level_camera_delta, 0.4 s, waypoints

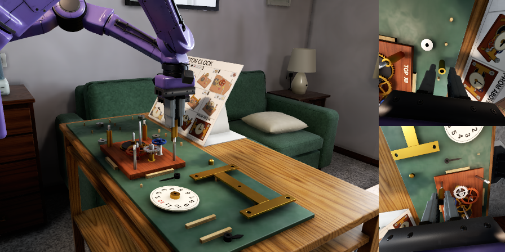R -33 243 818, 0 100 0, -84 0 -54, 15. L -45 311 1024, 0 100 0, 84 0 54, 28. Base. Camera 1179, 1 30 95, 100 -3 0

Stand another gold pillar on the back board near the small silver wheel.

R500507499501499500485 L500511500500501500500 B500500500
